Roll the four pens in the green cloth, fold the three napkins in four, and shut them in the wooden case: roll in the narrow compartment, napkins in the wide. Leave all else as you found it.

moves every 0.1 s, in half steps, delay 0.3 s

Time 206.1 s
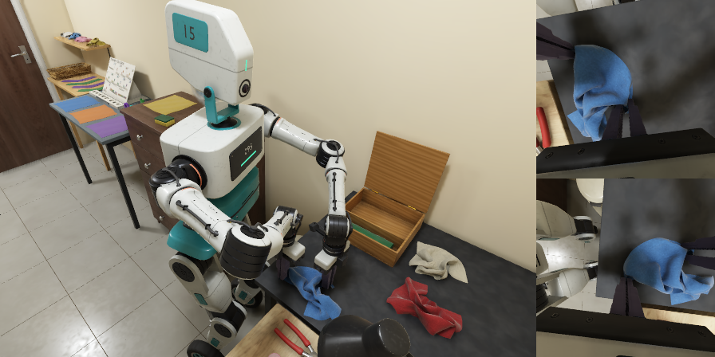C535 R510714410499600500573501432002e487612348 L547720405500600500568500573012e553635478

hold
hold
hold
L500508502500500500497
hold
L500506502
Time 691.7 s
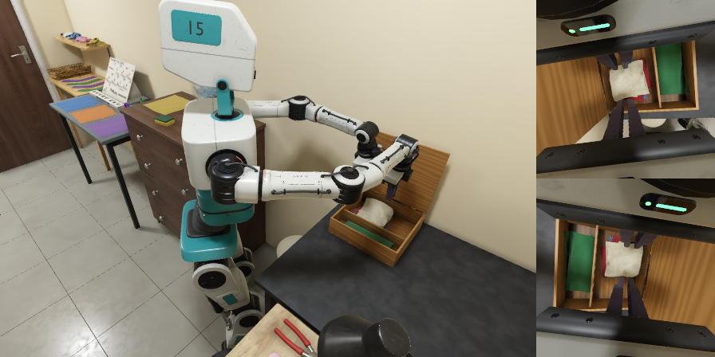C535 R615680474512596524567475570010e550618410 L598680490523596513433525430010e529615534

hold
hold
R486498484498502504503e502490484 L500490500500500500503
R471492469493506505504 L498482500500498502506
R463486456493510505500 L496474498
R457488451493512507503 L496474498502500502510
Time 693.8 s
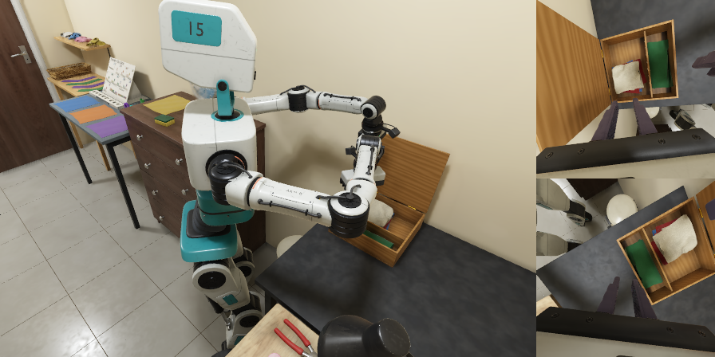C535 R573675445503600503599497515028e542612374 L596658489518598513433522429034e529605531

R474498497498518504503 L500494500
R484500498 L500498500
hold
hold
R500502500500500500503
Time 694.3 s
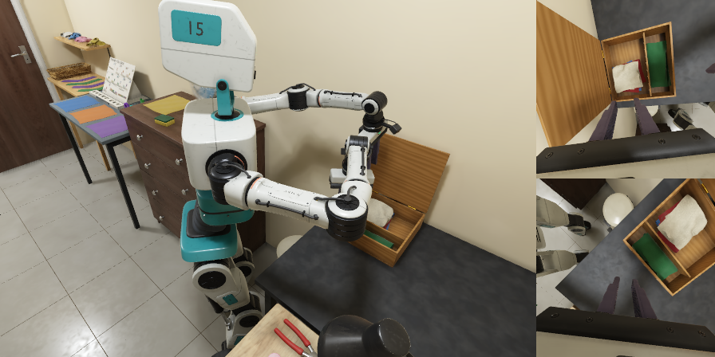C535 R563674442501600500600499492028e540611371 L595655488517598513433521429039e529603530

hold
R500500500
hold
hold
hold
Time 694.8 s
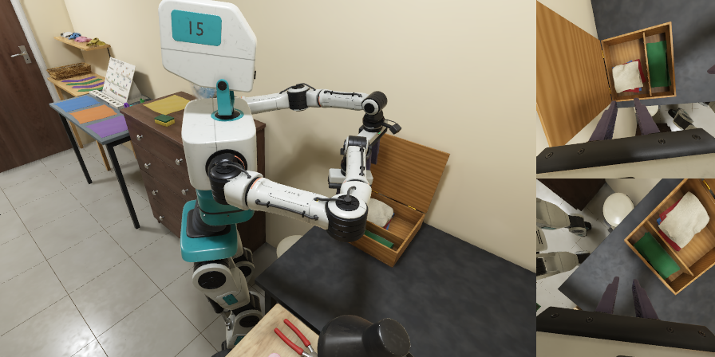C535 R563675442500600500600500491031e540611370 L595655489517598513433521429039e529603530

R500500498 L500500502 B500500498
L500500504 B500500497
R500500496500502500500 L500500504500498500500 B500500496
R498500496 L499500506 B500500494
R499500494 L499500510 B500500492
R499500494500502500500 L497500512500498500500 B500500491
R498500496 L496500514500496500500 B500500490
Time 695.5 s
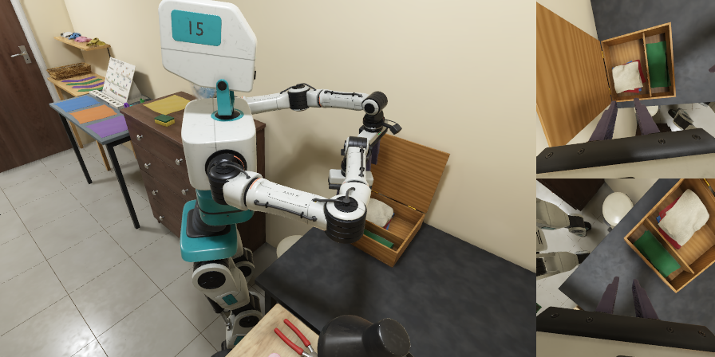C535 R563675440500600500599500489031e539611369 L595655488517598513433521429039e529603530

R498500496 L498500518500496500500 B500500488
R499500494 L498500522500496502500e498492518 B500500487
R499500494500502500500 L497500524500496502500e498492520 B500500486
R498500496 L497498526500494500500 B500500485
R498500496 L495500528500494500500 B500500483
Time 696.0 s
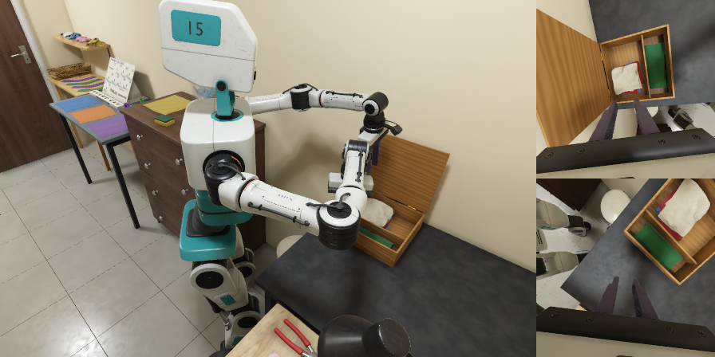C535 R561675435500600500599500484031e535611365 L595655486517598512432521430039e531603530

R498500496 L495500532500494500500 B500500482
R498500496500502500500 L496500534500494500500 B500500481
R498500498 L496500536500492500500 B500500480
R498500498 L494500538500492500500 B500500480
R498500496 L494500540500492500500 B500500479
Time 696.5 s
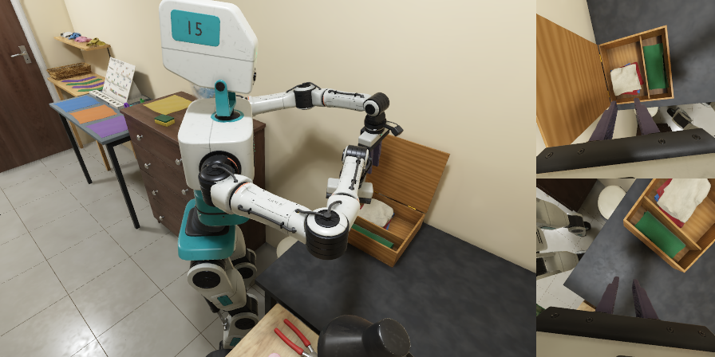C535 R558675426500600500597500477031e528611359 L596655485517598512431521431039e535603532

L495500544500492500500 B500500478
R498500498 L495500544502492500500 B500500477
R498500498 L493500544502492502500 B500500477
R500500498500502500500 L493500546500490502500 B500500476
R500500498 L493500547500490500500 B500500476
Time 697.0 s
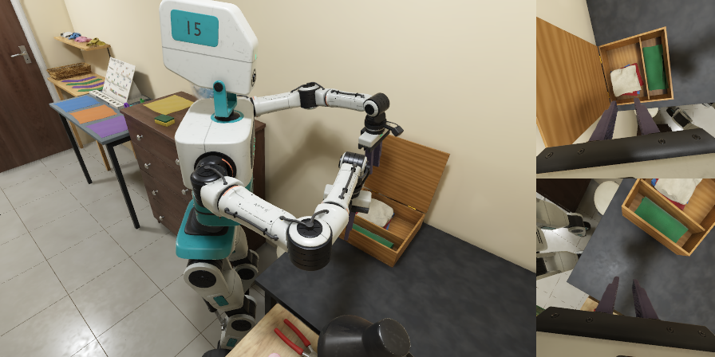C535 R555675417500600500595500469031e518611352 L596655484518598512431521431039e540603535

L495502550500490500500 B500500476
R498500498 L495502550500490500500e491498545 B500500476
L493500549500490500500 B500500475
L493498549500490500500 B500500475
L495500550500490502500 B500500476
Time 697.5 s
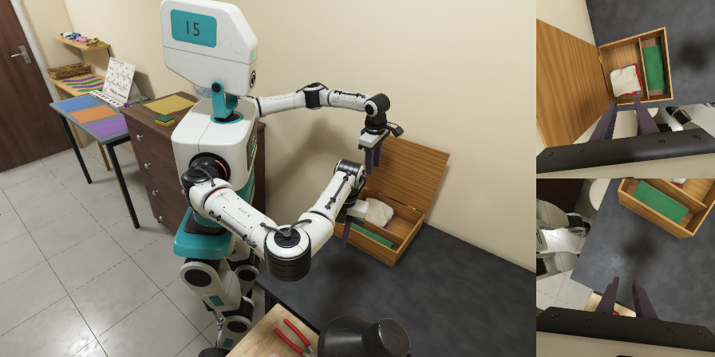C535 R549675407500600500591500459031e507611346 L596655484517598512431521431039e544605537

L495500550500490502500 B500500476
L493500549502490500500 B500500476
L493500549502490500500 B500500476
R502500502 L495500550500490500500 B500500477
L495500548500492500500 B500500478
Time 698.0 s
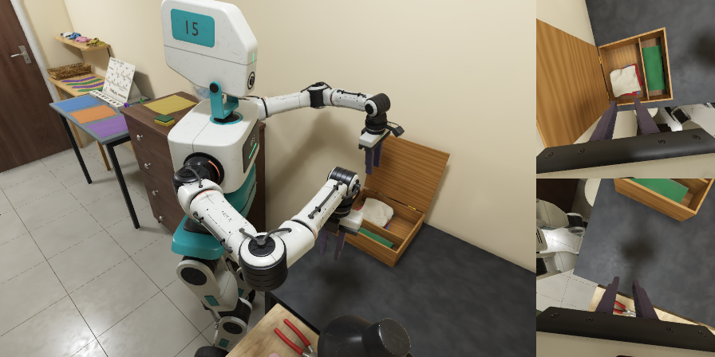C535 R543675398500600500587500451031e496611341 L596655483517598512431521431039e549605540

R502500502 L493500547500492500500 B500500479
L493500546500490502500 B500500479
R502500502 L493500544500490502500e488496535 B500500480
R502500502500498502500 L495500542500492500500 B500500481
R502500502 L495500542500492500500 B500500482
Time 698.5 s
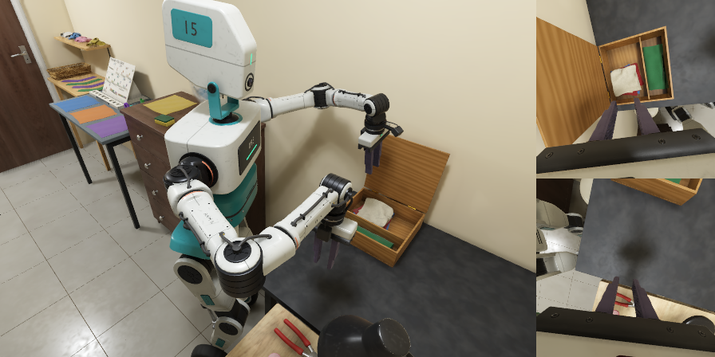C535 R538675391500600500583500444031e485611338 L596655484518598512431521431039e553606542

R502500502 L494500540502492500500 B500500483
R504500502 L494500538502492500500 B500500484
R504500502 L496500536500494500500 B500500485
R504500504500498500500 L496500534500494500500 B500500486
L497500530500494500500 B500500488
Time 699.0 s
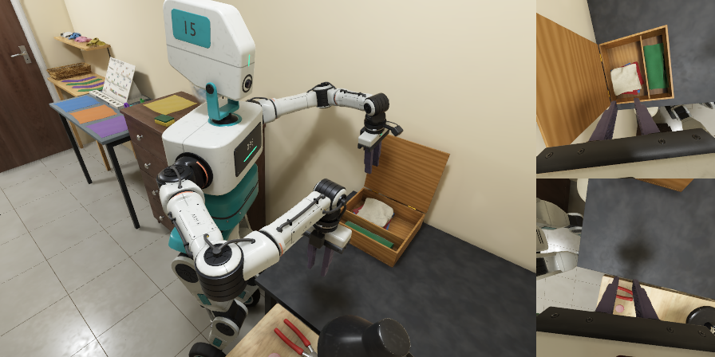C535 R533675385500600500579500439031e477611336 L595655485517598513431521430039e555606544

R504500502 L497500528500494500500 B500500489
R504500502 L495500526500494502500 B500500491
R504500504500498500500 L495500524 B500500492
R504500504 L498500520500496500500 B500500494
R504500502 L498500516 B500500495
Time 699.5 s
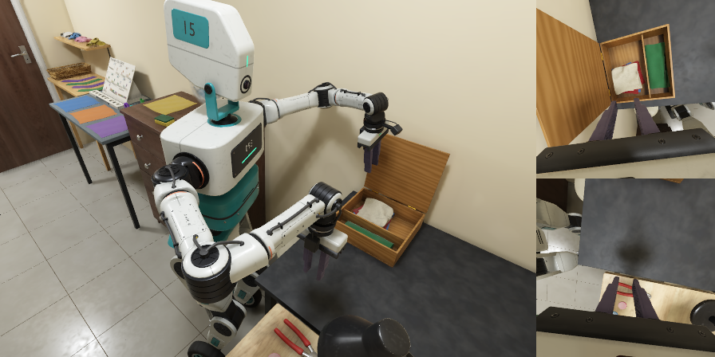C535 R530675382500600500577500436031e472611335 L596655487517598512432521430039e556607546

R504500502 L498500514500498500500 B500500496
R504500504500498500500 L499502510500498500500
R504500504 L499500508
R506500505 L499500508500498500500
R504500502500498500500 L497500506
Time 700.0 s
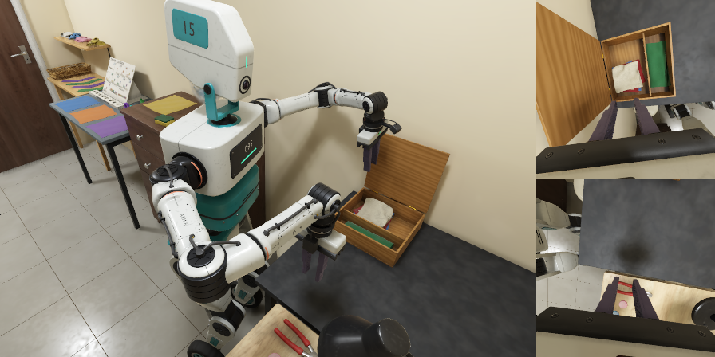C535 R529675381500600500576500435031e470611336 L595655488517598512433521429039e557608548

hold
L500500500
hold
hold
L504482498500494500500e500486496
L510462497498490498500e499464492
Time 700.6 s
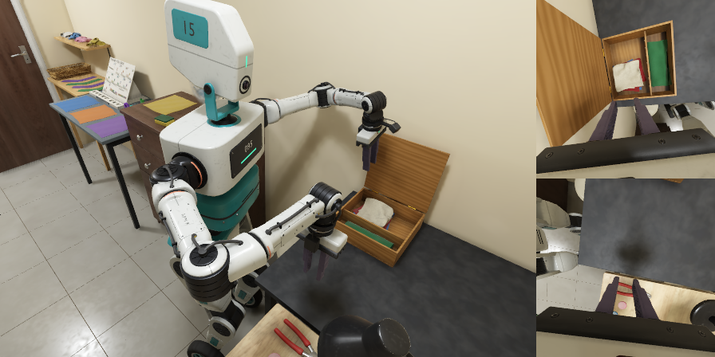C535 R530675382500600500577500436031e471611336 L595655490517598512434521428039e556608549

L519448496498486498500e497454490
L522440498496482498500e498450484
L528434499496480498500e496444479
L534432502496478498500e492440477
L538434502498474498500e491440469
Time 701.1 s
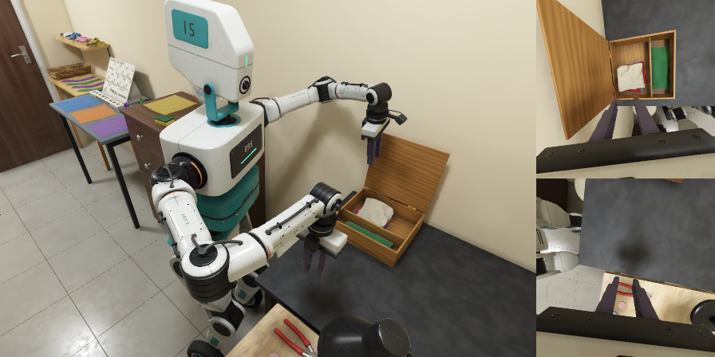C535 R530675382500600500577500436031e471612336 L598647489517598513440520422039e556602547

L540436504498470496500e492442463
L544442507500472496500e492450461
L543448509500474496500e497464457
L539458510500478496500
L533468508498482496500
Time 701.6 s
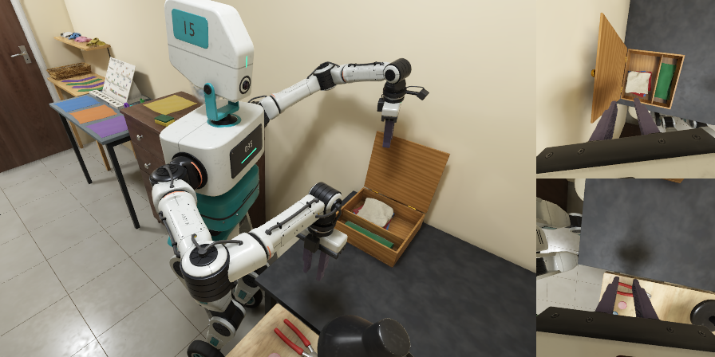C535 R530675382500600500577500436031e471612336 L608629490516598514461519410039e554586540

L520482504500490498500
hold
hold
hold
L502500500498494498500
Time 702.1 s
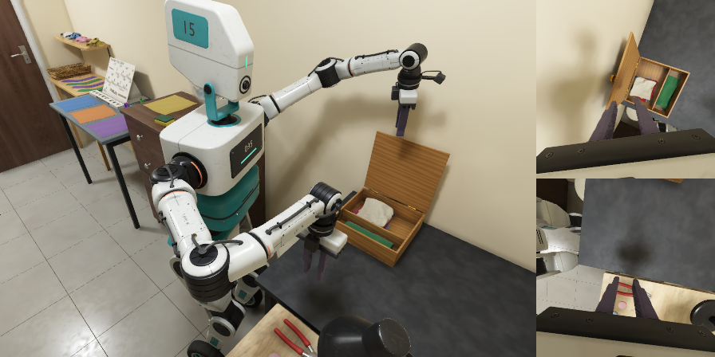C535 R530675382500600500577500436031e471611336 L616620492515598517476520405039e554580530

L506500499496486496500
L508498499496480496500
L510498497498478496500
L510500497498476496500
L512500499496474496503
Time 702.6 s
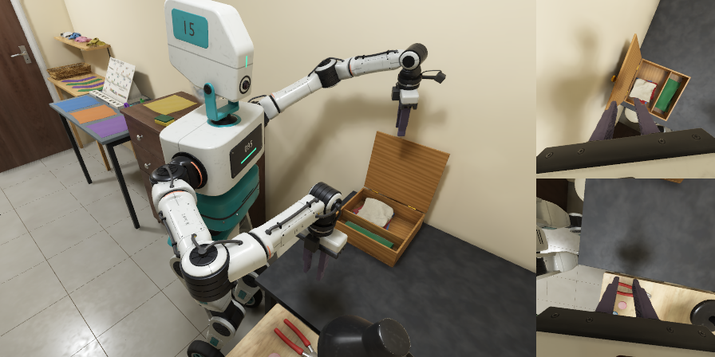C535 R530675382500600500577500436031e471611336 L616620492516597516483519403039e554580530

L514500502495472493500
L516500502495468493500
L516498504495468493500
L518500504495468493500
L517502506495466493500e500496486
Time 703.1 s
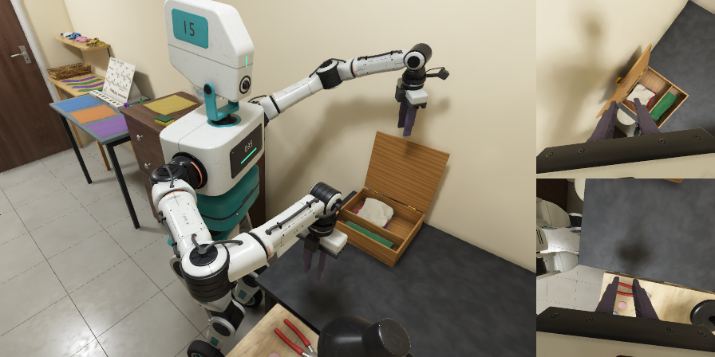C535 R530675382500600500577500436031e471611336 L620620492516597517509516402040e555580526

L519502506495464493500
L519502508495466493500
L521506510495466493500
L521508510495468493500
L521510508495470493500
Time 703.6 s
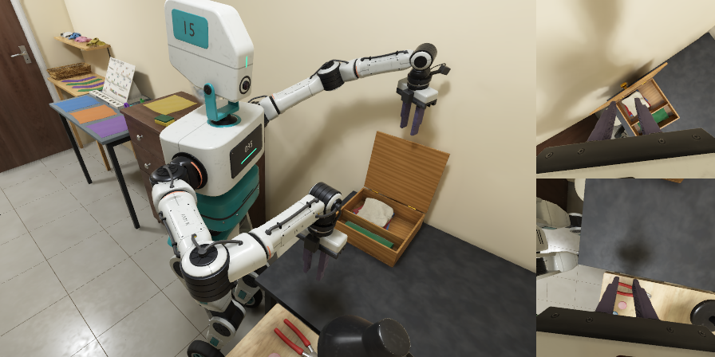C535 R530675382500600500577500436031e471612336 L625620494516597517541510409042e556580522

L521510510496474496500
L519512512496480496500
L519516512498484496500
L517516514498486498500
L515516512498488498500
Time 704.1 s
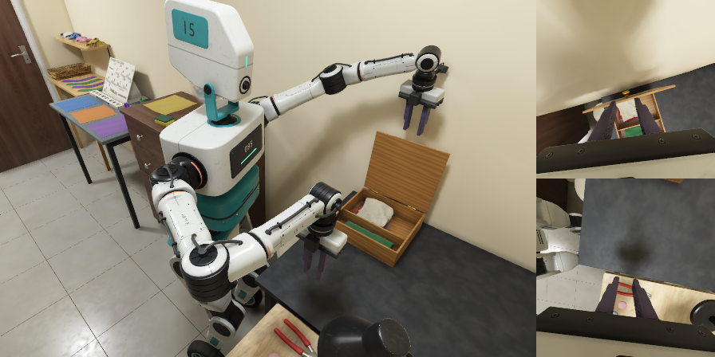C535 R530675382500600500577500436031e471612336 L630622496516597518564503424042e557582518

L513514509498490498500
L507508507498494498500
hold
L500500500
hold
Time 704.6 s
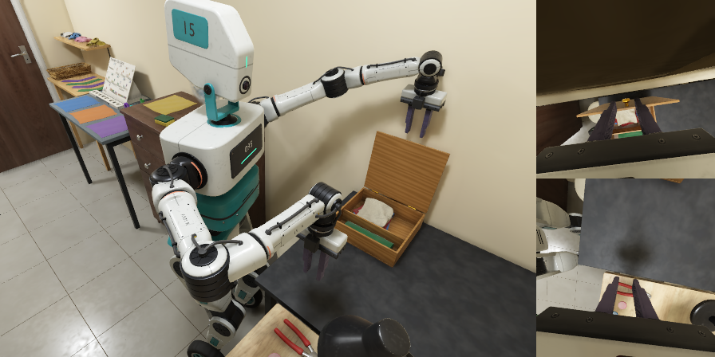C535 R530675382500600500577500436031e471612336 L634627500516597518573500432042e558585517

hold
L502504500
L502508502
L504510502
L504512502
L504512502
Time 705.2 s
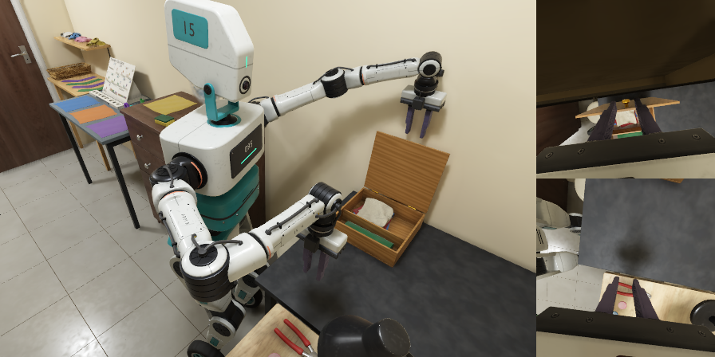C535 R530675382500600500577500436031e471612336 L634627500517597518573500432042e558585517

L502512502
L502510502
L502510502
L502510502
L500512502
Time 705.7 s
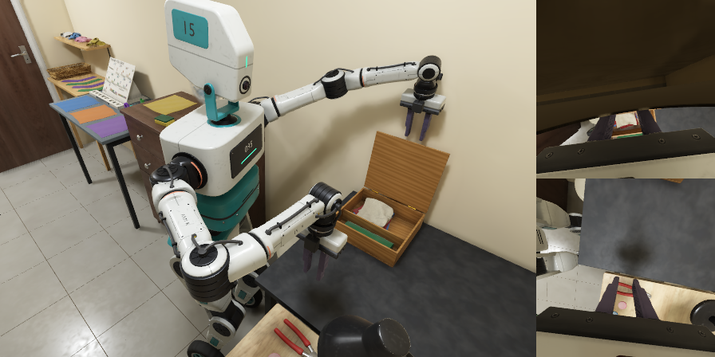C535 R530675382500600500577500436031e471612336 L635630500517597518573500432042e559587519

L500512500
L502510500
L502510500
L500512500
L500512500
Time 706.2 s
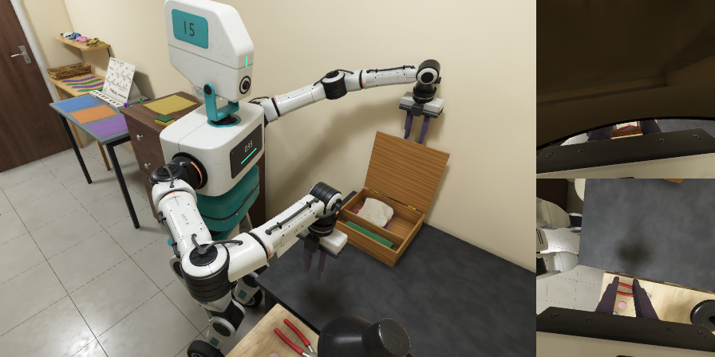C535 R530675382500600500577500436031e471612336 L635633501517597518573500432042e559588521

L500512500
L500512500
L500512500e500498504
L500510500
L500510500
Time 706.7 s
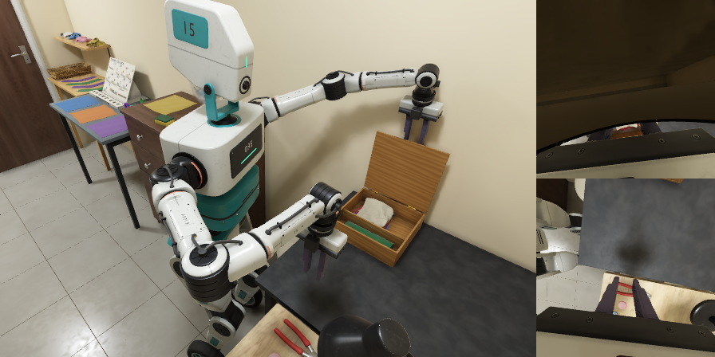C535 R530675382500600500577500436031e471612336 L635636501517597518573500432042e559589522

L500512502
L500512502
L500510500
L500510500
L502512500
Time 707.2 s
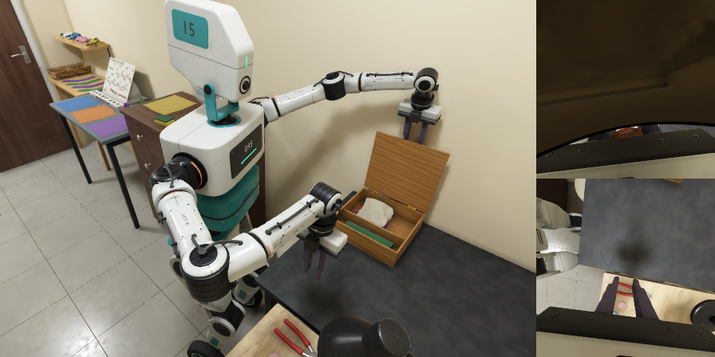C535 R530675382500600500577500436031e471612336 L636640501517597518573500432042e559590524

hold
L500504500
hold
hold
L500500500500500500495
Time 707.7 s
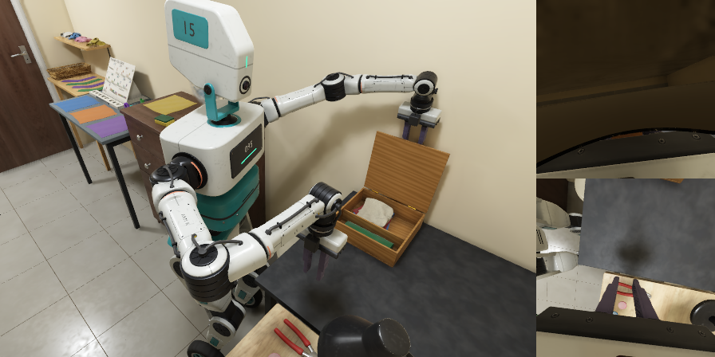C535 R530675382500600500577500436031e471612336 L636642501517597518573500432042e560591524

hold
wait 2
L500500500500500500493
hold
L500500500500500500493
hold
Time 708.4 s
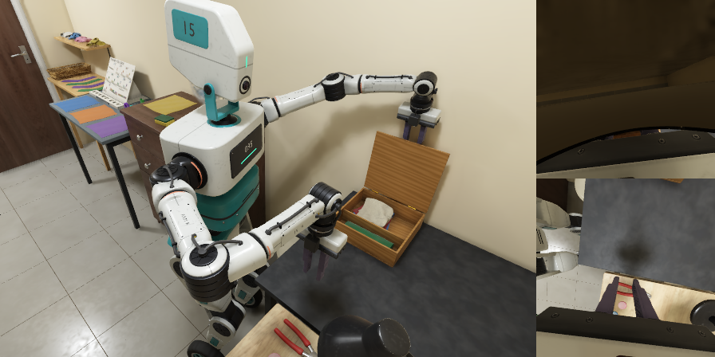C535 R530675382500600500577500436031e471612336 L636642501517597518573500432037e560591525

L500500498500500500493
hold
hold
hold
L496498496500500500493
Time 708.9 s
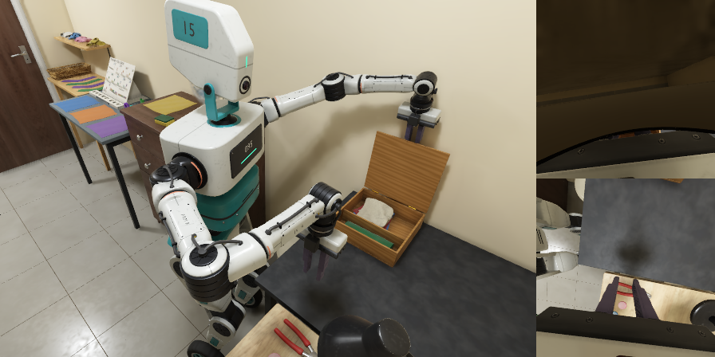C535 R530675382500600500577500436031e471612336 L636642501517597518573500432022e560591525

L493498491500500500504
L487498487
L486498482
L482498480
L479498476
L471500471
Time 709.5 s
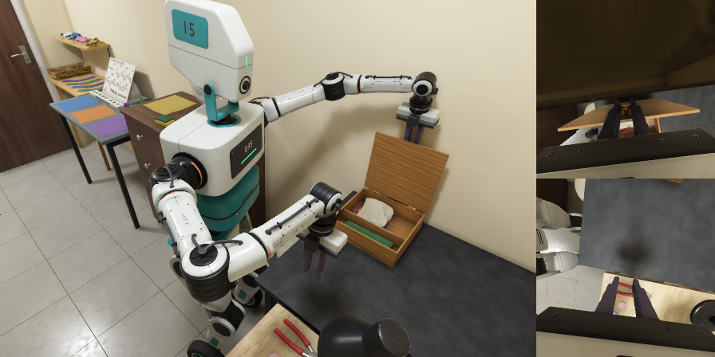C535 R530675382500600500577500436031e471612336 L634642500517597518573500432021e559591525

L467500466
L464504464e498490502
L462506462
L462508460
L462510460
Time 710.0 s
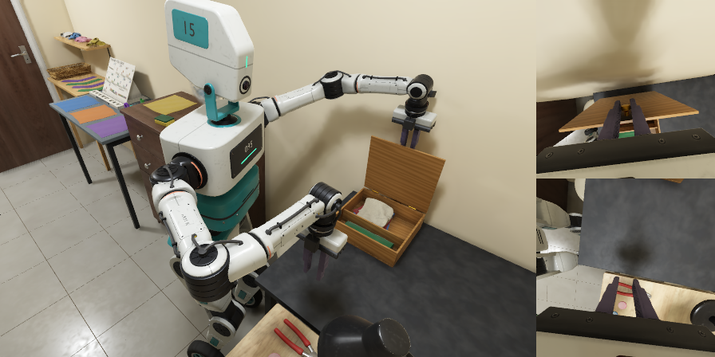C535 R530675382500600500577501436031e471612336 L627642492517597518573500432021e559590527

L462514460
L462516462
L464516464
L467518466
L469518468
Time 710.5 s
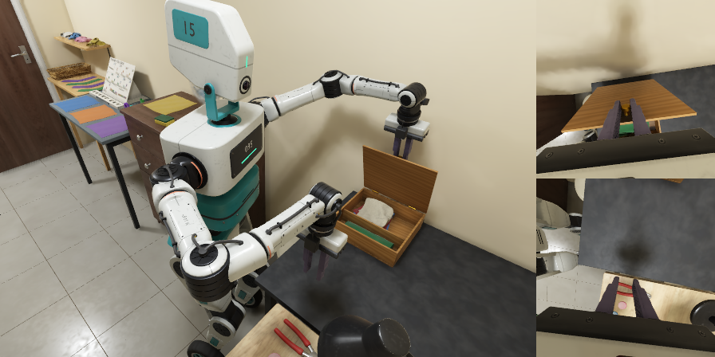C535 R530675382500600500577501436031e471612336 L618645482517597518573500432021e559589527

L473518471e501498490
L477516475
L478514478
L480514482
L484510484
